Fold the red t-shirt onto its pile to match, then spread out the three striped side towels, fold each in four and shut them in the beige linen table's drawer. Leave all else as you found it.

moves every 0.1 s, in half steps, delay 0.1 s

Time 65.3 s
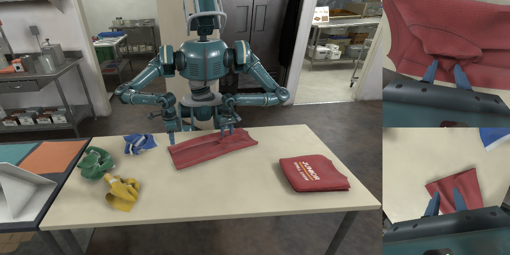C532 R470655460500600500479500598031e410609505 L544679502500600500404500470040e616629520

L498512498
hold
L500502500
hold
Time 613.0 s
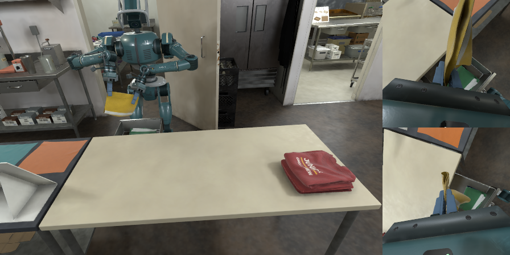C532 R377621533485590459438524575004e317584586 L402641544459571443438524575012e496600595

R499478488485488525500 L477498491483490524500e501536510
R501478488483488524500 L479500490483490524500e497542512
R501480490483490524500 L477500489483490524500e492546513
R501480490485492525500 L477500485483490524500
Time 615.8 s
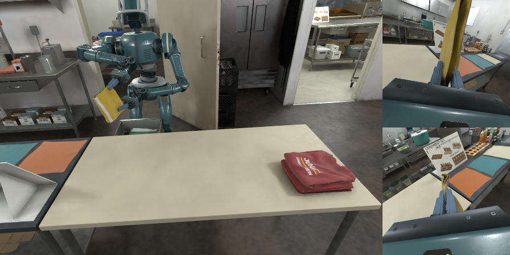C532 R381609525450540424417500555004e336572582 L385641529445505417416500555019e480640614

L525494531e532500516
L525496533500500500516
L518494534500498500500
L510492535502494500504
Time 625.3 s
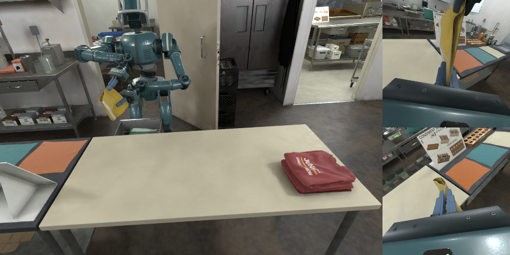C532 R380612528455557431417504556004e331574583 L386637533446523419418504557004e485630605

R495518508517506474500 L525506527517512476500e541442476
R493518505517506474500 L526506523517510474500e531442477
R495518506515506473500 L524506521515506473500e523444476
R495520506513508475500 L522508519515506473500e515448477
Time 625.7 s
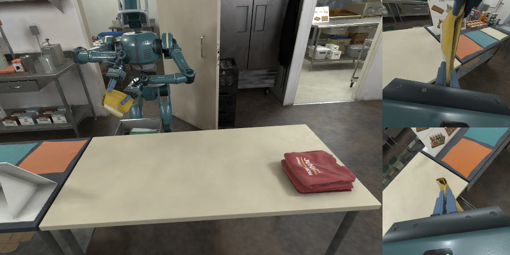C532 R379617530467575442422513561004e326577584 L391638539447545428424512563004e492618600

R495520506513510475500 L522508517515506473500
R495520506513512475500 L523506515515506472500
R495522506513512475500 L521506512515508473500
R495522506513512475500 L521506510515510473500
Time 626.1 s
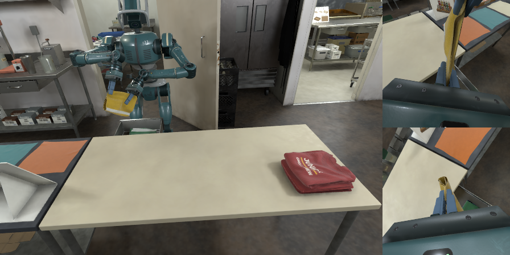C532 R379621532476584452429519568004e322582585 L395639542453560435429519568004e493608596

R497524508515514475500 L523506509515512475500
R499524508515514477500 L523506509517514476500
R501524510515514477500 L523506507517514476500
R501524510515516477500 L521504506517514478500
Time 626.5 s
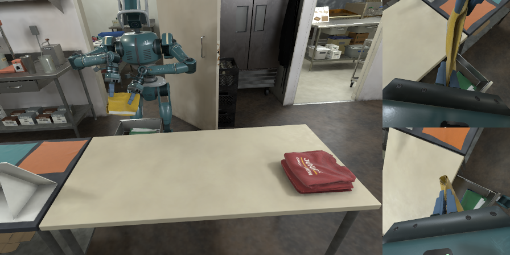C532 R379626534488592463440523576004e318586586 L400640543460575447440523577004e493600594

R501526510515518477500 L521506506515516477500
R503526510515518477500 L521506506515516477500
R505528513516518480500 L522508504516516480500
R505530513516518480500 L522508504516518480500e489472491
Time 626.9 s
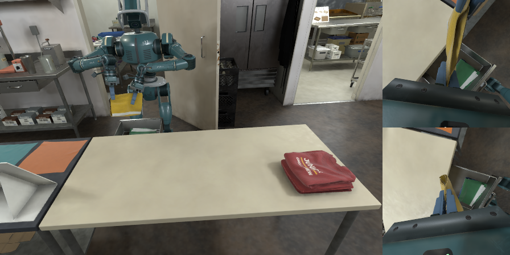C532 R380631537500597475454522586004e316591587 L404642544468586461453522586004e492595592

R505534513516518480500 L522508504516518480500
R505536513516518482500 L520508504516518480500
R505540513518520482500 L520512504516518482500
R507546511518520484500 L520514502516520482500
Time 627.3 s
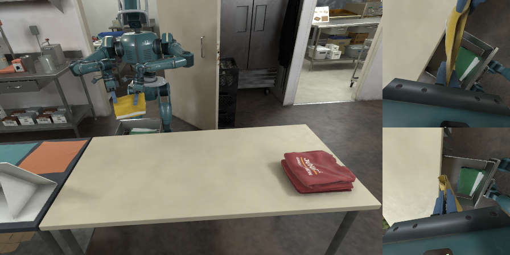C532 R382640540513598488470515594004e314598589 L409645546478595478471515594004e489591590

R505554511516520486500 L518522502516520484500
R503562510516520486500 L516528500516520486500
R501568508513520487500 L512540497513518487500
R499570506511518491500 L513550495511514489500
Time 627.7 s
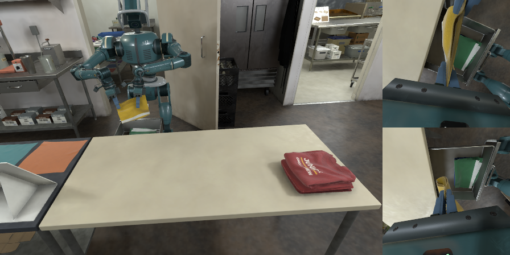C532 R384651542522597496483508598004e313606591 L411650545485598490484508598004e484592589

R499572506511514495500e501528510 L511558495509512493500
R500572504508512497500 L511562493509512493500
R498572504506512497500 L509564493507510495500
R498570504506512497500 L507562493505508494500
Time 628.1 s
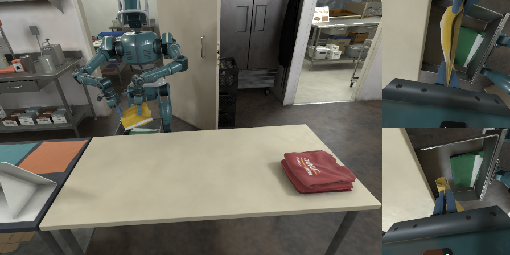C532 R385665543527596500493503600004e314612594 L413663544489599498493501600004e479598588

R498558502506508499500 L505552492504506496500
R498542502504506502500 L505538492502504498500
R496524502 L504520496500502500500
R496512502500502502500 L502506498
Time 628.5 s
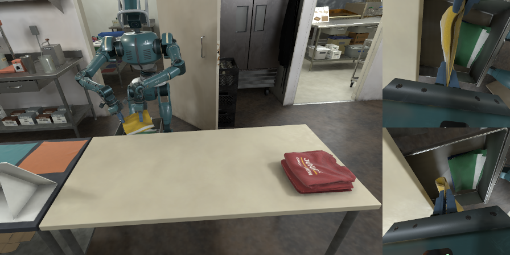C532 R385673544528596501497500600004e315616595 L413672543491600501497499600004e476602588

hold
hold
hold
hold
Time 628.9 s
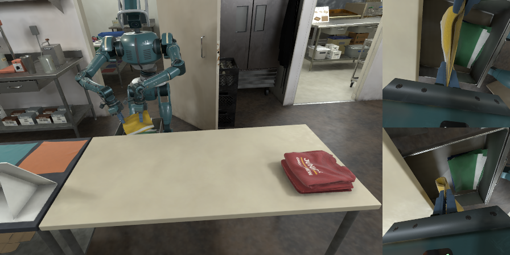C532 R385674544528596501497500600004e315616595 L413672543491600501497499600004e476602588

hold
R494510499 L500506498
R490518499 L498512498
R488526501 L496520500498500500500
R486532500 L496526500
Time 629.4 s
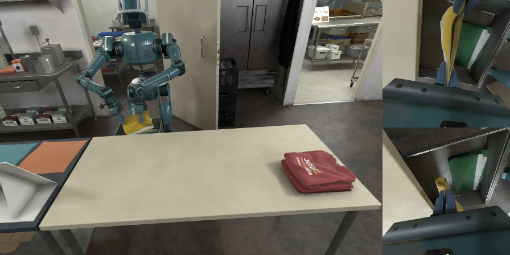C532 R385676544528596501497500600004e315617596 L413674543491600501497499600004e475603588

R486536500500500504500 L496530498e492508501
R486538500 L496532498498500500500
R488538503 L496532500
R487538505 L498532502
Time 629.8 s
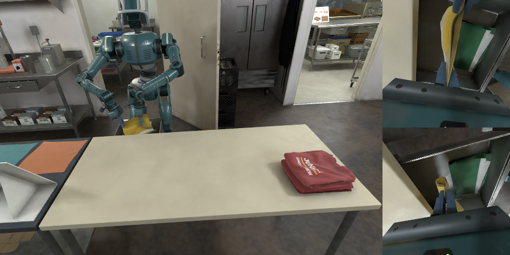C532 R383683544528596501497500600004e315620597 L411681543491600500498500600004e472606588

R489536509 L501530506
R491534513 L501528510
R492532519 L502524518
R491528525 L502520522
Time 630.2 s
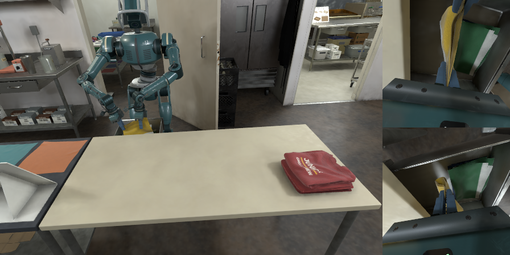C532 R382689546528596501497500600004e315623599 L410687545491600500498500600004e471609589

R493520529 L503516527
R493516531 L503512530
R492518533e483502510 L503510530
R492518533 L503512530
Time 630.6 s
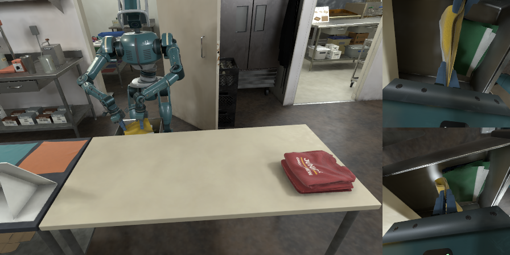C532 R382693553528596500497500600004e311624602 L410690552491600500498500600004e474611591

R493520531 L505514529
R493522529 L503516527
R493520523 L504514521
R492514517 L502510514
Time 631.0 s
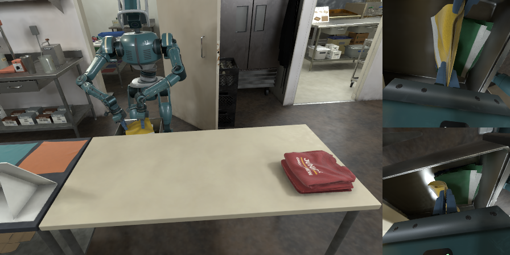C532 R382696559528596500497500600004e309626604 L410694558492600500498500600004e476613592

R493510509 L503504506
L504500502
hold
hold
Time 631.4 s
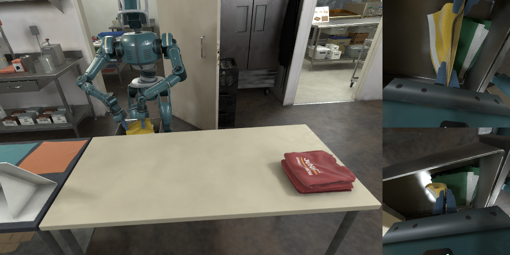C532 R382696560528596501497500600004e309626605 L410694559491600500498500600004e477613592

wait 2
R493508505 L504502504e504494498
R494510513 L501504510
R494512519502502504500 L500506516
R495514524 L500508520
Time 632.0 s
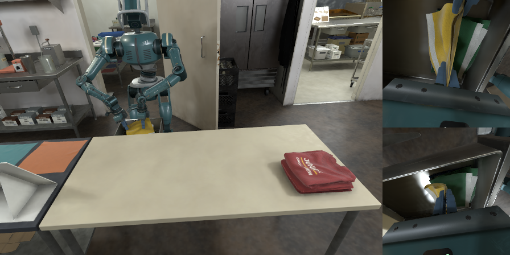C532 R382697562528596501498500600004e308626606 L410695561492600500498500600004e477613592

R495518526 L500512522
R495520528 L499514524
R495522526 L499516524
R495522524 L502516522
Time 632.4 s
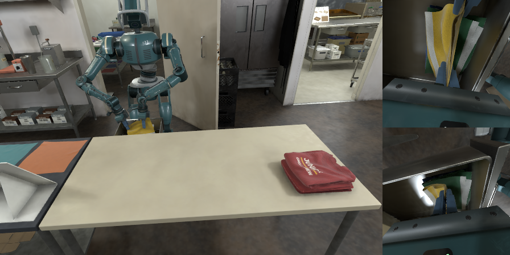C532 R382701567527596501498500600004e306628608 L410698566492600500498500600004e478615593

R496522522 L502518520
R496524522 L500518520
R496522516 L500516516
R495516511 L501512510
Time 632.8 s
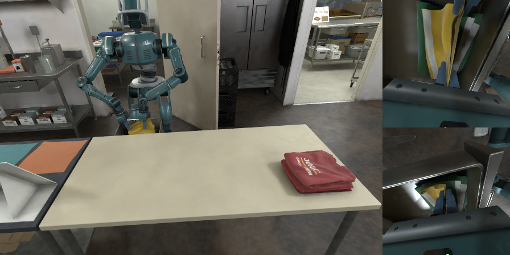C532 R382705572527596501498500600004e306630610 L410702571492600500498500600004e478617594

R495510508 L502506504
hold
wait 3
R496500498 L498496498500498502500
R497496494 L497492494
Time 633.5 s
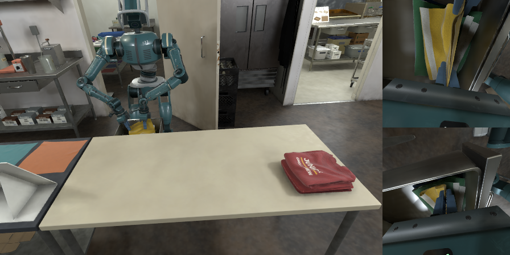C532 R381705572527596501498500600004e306630610 L409703571491600500498500600004e478618595

R497494488 L497488488
R498494484500498502500 L496488481
R496496479 L496492477
R497498475 L499496476
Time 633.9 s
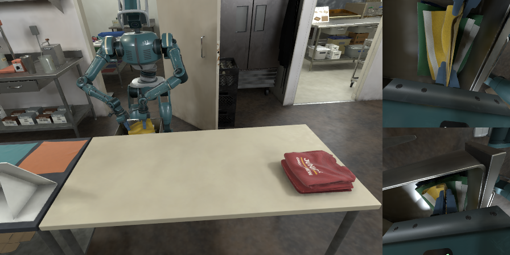C532 R381704569527596501497500600004e307629609 L409701568491600500497500600004e477617594

R499498476 L501498476
R499500476 L500498478
R498500482 L500498482
R499500488 L502498486
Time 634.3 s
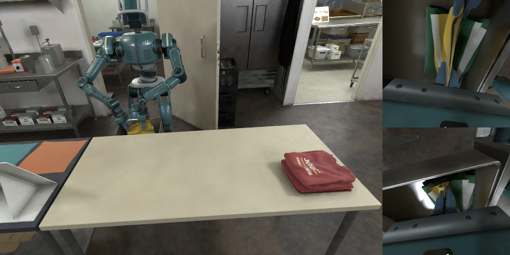C532 R381704564527596501497500600004e309629607 L409701563491600500497500600004e475617593

R499502494 L501498492
hold
L500500500
hold
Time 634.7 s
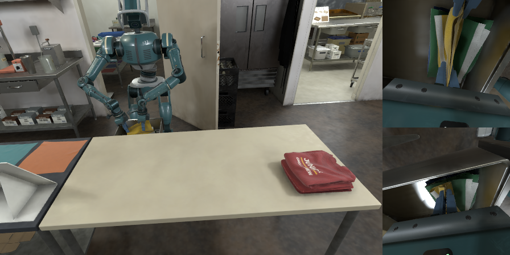C532 R381704563527596501497500600004e309629607 L409701562491600500497500600004e475617593

R498500500
R498494498 L500492498
R498484496 L500484496
R501476494500502500500 L501476492
R501470490 L501472490e505478492
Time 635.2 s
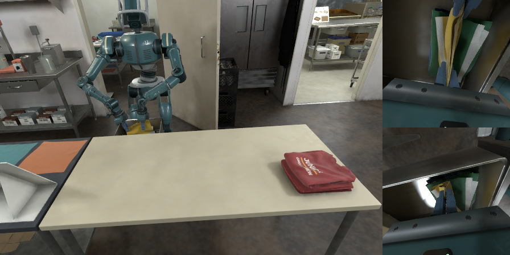C532 R381700562527596501498500600004e309628606 L409698561491600499497500600004e476615593

R502468486 L499468488
R502468484 L500468484
R502468480 L500470482
R500470478 L502470478
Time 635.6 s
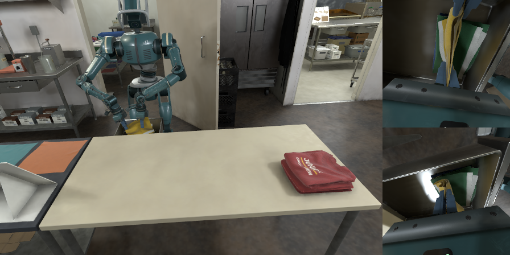C532 R381693558527596501498500600004e309625604 L409690557491600500497500600004e476611591

R501474476 L501474476
R501476474 L501474474
R499478472 L501478472
R500480468 L500482468
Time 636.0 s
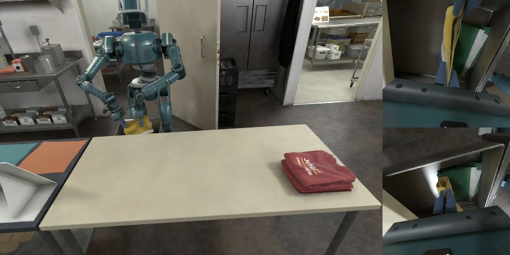C532 R381688552527596501498500600004e310623601 L409685552491600500497500600004e475609590

R502486466 L500484466
R502488466 L502486466
R500490466 L502490466
R500494466e518488484 L500494464
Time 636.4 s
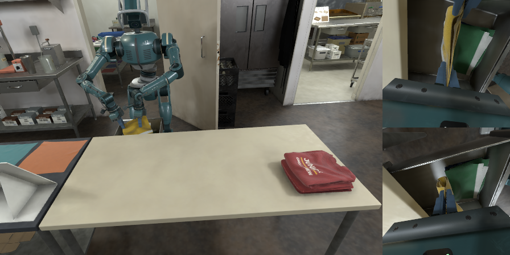C532 R382685546527596501498500600004e314621598 L409683545491600500497500600004e471608589

R500500464e520490486 L500500464
R502508468e521496490 L501508470
R500520484e517504496 L502520484
R500528500 L500526500
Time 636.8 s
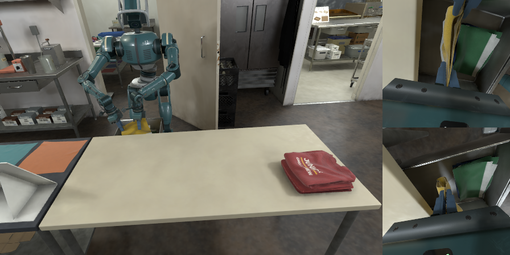C532 R382688540527596501498500600004e319620596 L409686539491600500497500600004e466609588

R498528516 L500526516
R499524526 L499524526
R498518532 L500518532
R498516532 L500514534
